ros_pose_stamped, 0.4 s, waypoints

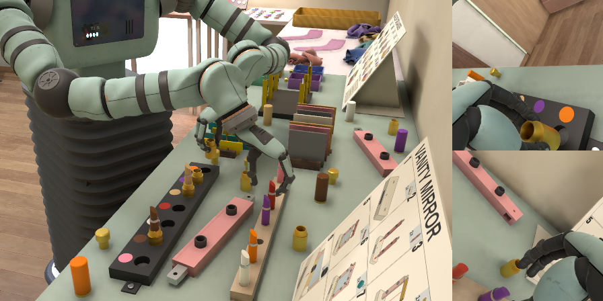R 644 16 107, 0 0 -100, 94 34 0, 40, tips 13 13 105, 21 65 105, 5 65 105. L 409 71 84, 0 1 -100, -7 100 1, 19, tips 13 -23 104, 20 -55 105, 6 -54 105. Base. Camera 1133 -501 513, -69 58 -43, 64 77 1
right_pose: {position: {x: 0.6440, y: 0.0156, z: 0.1074}, orientation: {x: -0.574, y: -0.819, z: 0.000, w: 0.000}}
right_gripper: {position: 0.0395}
right_thumb: {thumb_x: 0.0125, thumb_y: 0.0130, thumb_z: 0.1048}
right_index: {index_x: 0.0205, index_y: 0.0649, index_z: 0.1053}
right_middle: {middle_x: 0.0054, middle_y: 0.0653, middle_z: 0.1049}
left_pose: {position: {x: 0.4095, y: 0.0709, z: 0.0837}, orientation: {x: 0.035, y: -0.999, z: -0.005, w: 0.002}}
left_gripper: {position: 0.0187}
left_thumb: {thumb_x: 0.0129, thumb_y: -0.0231, thumb_z: 0.1045}
left_index: {index_x: 0.0197, index_y: -0.0550, index_z: 0.1053}
left_middle: {middle_x: 0.0057, middle_y: -0.0538, middle_z: 0.1055}
base: {forward: 0.0000, left: 0.0000, turn_left: 0.000}

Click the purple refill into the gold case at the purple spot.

right_pose: {position: {x: 0.6439, y: 0.0160, z: 0.1073}, orientation: {x: -0.574, y: -0.819, z: 0.000, w: 0.000}}
right_thumb: {thumb_x: 0.0127, thumb_y: 0.0129, thumb_z: 0.1048}
right_index: {index_x: 0.0205, index_y: 0.0643, index_z: 0.1053}
right_middle: {middle_x: 0.0054, middle_y: 0.0648, middle_z: 0.1049}
left_pose: {position: {x: 0.4074, y: 0.0564, z: 0.0624}, orientation: {x: 0.024, y: -1.000, z: 0.000, w: 0.001}}
left_gripper: {position: 0.0036}
left_thumb: {thumb_x: 0.0143, thumb_y: -0.0345, thumb_z: 0.1015}
left_index: {index_x: 0.0193, index_y: -0.0483, index_z: 0.1035}
left_middle: {middle_x: 0.0051, middle_y: -0.0483, middle_z: 0.1030}
base: {forward: 0.0000, left: 0.0001, turn_left: -0.001}
